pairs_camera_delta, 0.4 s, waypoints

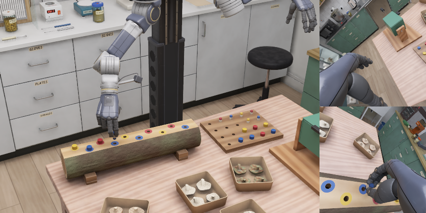R -163 92 1616, 1 86 51, -1 51 -86, 4, tips 15 38 124, 24 57 125, 7 57 125, -10 42 58, -22 41 53. L 585 -344 1919, 1 86 51, -47 -45 76, 96, tips 15 12 123, 21 -106 124, 4 -106 125, -13 -107 122, -28 -104 102. Base. Camera 1915, -1 -86 -51

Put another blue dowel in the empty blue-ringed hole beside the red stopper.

R: position x=+0 y=+19 z=+10 rotation rx=-0.1 ry=+0.0 rz=+0.0 grip=-4 thumb thumb_x=+1 thumb_y=+6 thumb_z=-2 index index_x=+0 index_y=-3 index_z=-1 middle middle_x=+0 middle_y=-4 middle_z=-2 ring ring_x=+0 ring_y=+0 ring_z=+1 little little_x=+0 little_y=+0 little_z=+1 | L: position x=+0 y=+0 z=+0 | base forward=+0 left=+0 turn_left=+0.0
